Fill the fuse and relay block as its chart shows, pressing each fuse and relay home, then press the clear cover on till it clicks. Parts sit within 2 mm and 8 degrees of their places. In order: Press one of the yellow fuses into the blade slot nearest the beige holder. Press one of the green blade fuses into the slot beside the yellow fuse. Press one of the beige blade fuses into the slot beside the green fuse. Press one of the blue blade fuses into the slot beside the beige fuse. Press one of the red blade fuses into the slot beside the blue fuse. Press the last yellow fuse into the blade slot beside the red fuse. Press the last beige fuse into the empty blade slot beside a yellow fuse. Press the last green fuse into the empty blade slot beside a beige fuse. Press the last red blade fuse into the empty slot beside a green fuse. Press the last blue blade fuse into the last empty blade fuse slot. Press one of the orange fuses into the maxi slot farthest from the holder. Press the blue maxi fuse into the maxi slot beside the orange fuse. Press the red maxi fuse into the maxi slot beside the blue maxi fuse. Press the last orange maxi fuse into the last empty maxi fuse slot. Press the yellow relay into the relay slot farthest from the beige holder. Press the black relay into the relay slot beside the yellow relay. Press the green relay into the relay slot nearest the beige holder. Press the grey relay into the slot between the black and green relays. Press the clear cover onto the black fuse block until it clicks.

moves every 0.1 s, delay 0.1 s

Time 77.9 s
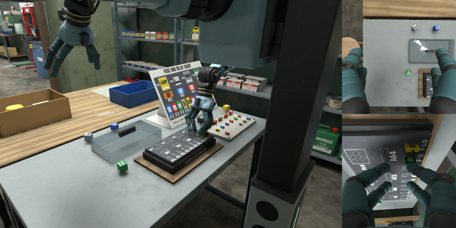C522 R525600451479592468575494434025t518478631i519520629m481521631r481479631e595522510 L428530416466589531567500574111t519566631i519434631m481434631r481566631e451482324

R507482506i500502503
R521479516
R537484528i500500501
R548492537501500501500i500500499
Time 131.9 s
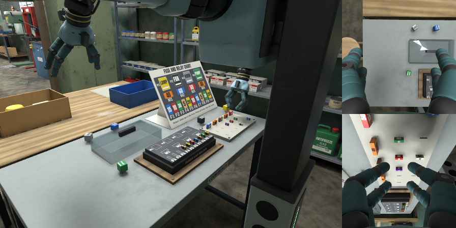C522 R579599511475592472574500433027t519478631i519521631m481521631r481479631e631485504 L428530417467589530567500574111t519566631i519434631m481434631r481566631e451482324

R505526503501500500500
R503517500
hold
R501502499
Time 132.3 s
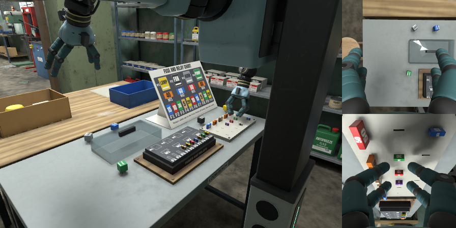C522 R581607513474592472574500433027t519478631i519521631m481521631r481479631e628491507 L428530417467589530567500574111t519566631i519434631m481434631r481566631e451482324

hold
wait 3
R499499499
R499499498
hold
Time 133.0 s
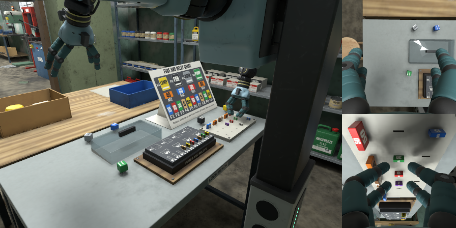C522 R581608513475593472574500433027t519478631i519521631m481521631r481479631e628491507 L428530417467589530567500574111t519566631i519434631m481434631r481566631e451482324

hold
hold
R500506499
R500512499
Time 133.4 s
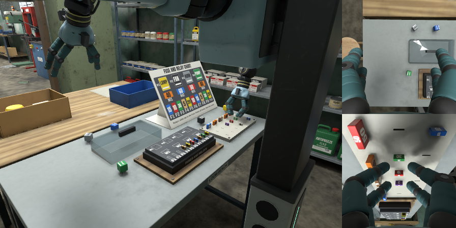C522 R580608512475593472574500433027t519478631i519521631m481521631r481479631e628491507 L428530417467589530567500574111t519566631i519434631m481434631r481566631e451482324

R501513499
R501509500
R501504500
hold
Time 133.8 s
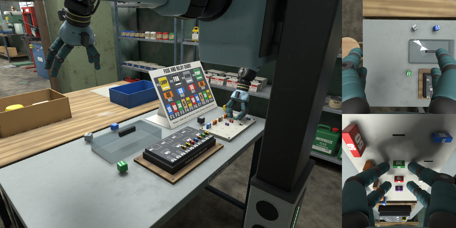C522 R580612513474593472574500433027t519478631i519521631m481521631r481479631e626494507 L428530417467589530567500574111t519566631i519434631m481434631r481566631e451482324

hold
Rt500505500i500494500m500494500r500506500
R500500499i500495499m500495499r500505499
Rt500516494i500476490m500476490r500524490
Rt500504500i500495500m500495500r500505500
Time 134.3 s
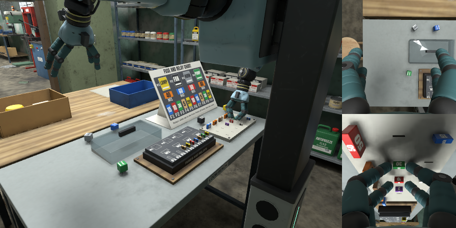C522 R580612513475593472574500433019t519482631i519517631m481517631r481483631e626494508 L428530417467589530567500574111t519566631i519434631m481434631r481566631e451482324

Rt500498501i500503501
Rt500503499i500493498m500500501r500500501
Rt500520490i500470483m500476485r500524485
Rt500532480i500455465m500460466r500541466
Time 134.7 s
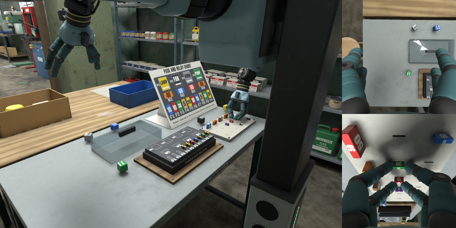C522 R580612513475593472574500433015t519484630i519515630m481509629r481491629e626494508 L428530417467589530567500574111t519566631i519434631m481434631r481566631e451482324

R500497499t500534477i500453458m500461462r500539462
R500488499i500453457r500538463
R500476499m500462463
R497462494
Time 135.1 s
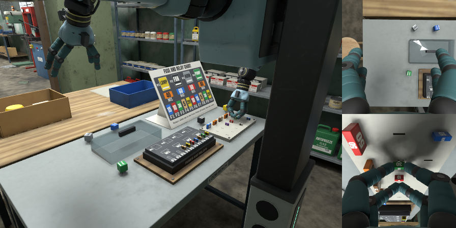C522 R580610513475593472574501433011t519487628i519514630m481504627r481496627e626493507 L428530417467589530567500574111t519566631i519434631m481434631r481566631e451482324

R491455487
R481461475499500500500
R471473464
R464486456
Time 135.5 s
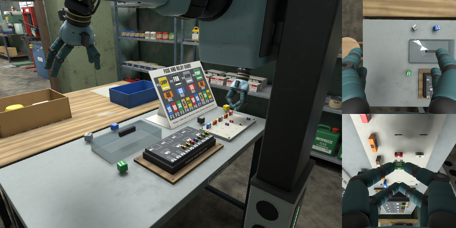C522 R576596507475593473574501433011t519487628i519514630m481504627r481495627e631484504 L428530417466589530567500574111t519566631i519434631m481434631r481566631e451482324

R461494452499500500500
R460498451
R460499451499500500500
R460499451499500500500
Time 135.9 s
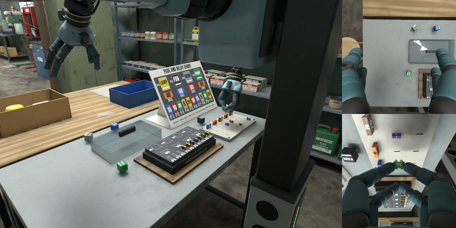C522 R562594491475593472574500433011t519487628i519514630m481504627r481495627e630487505 L428530417467589530567500574111t519566631i519434631m481434631r481566631e451482324

R461499450e476531513
R461499451499500499500e471534513
R461499452t499532479i500453456r500538463
R461499452499499499500
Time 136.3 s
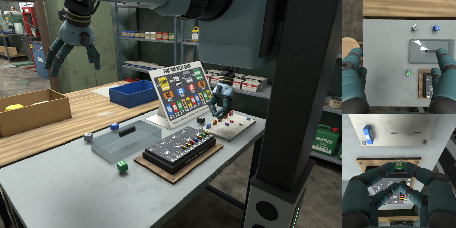C522 R550594476476593471575498433011t519487628i519514630m481504627r481495627e622498510 L428530417467589530567500574111t519566631i519434631m481434631r481566631e451482324

R461499451
R461499452
R461500451499500500500e452542496
R461499452e449540492
